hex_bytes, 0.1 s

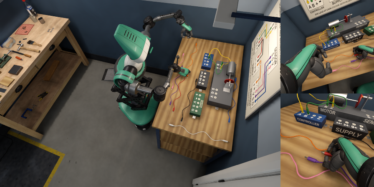R 280 1346 990, 14 88 46, 94 3 -35, 9, tips 17 30 106, 18 64 108, 6 43 74, -10 40 66, -22 39 59. L 291 1118 1195, -11 94 -32, -96 -3 27, 9, tips 17 -30 106, 18 -64 108, 7 -43 74, -10 -40 66, -22 -39 60. Base. Camera 1347, -10 86 50, 99 11 0

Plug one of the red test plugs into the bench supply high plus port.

80380480A800800800F8880081A8008007E6800800800800800800800800800800800800800800800800E8A800800800800800800800800800800800800800800800800800800
